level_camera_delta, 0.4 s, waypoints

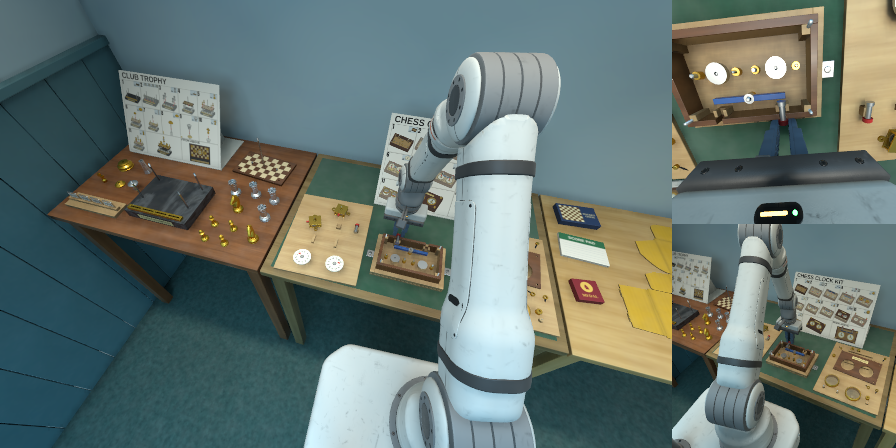R 194 713 521, 0 100 0, -96 0 28, 13. Base. Camera 764, 0 79 61, 100 0 0

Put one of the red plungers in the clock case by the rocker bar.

R500512500500500500496
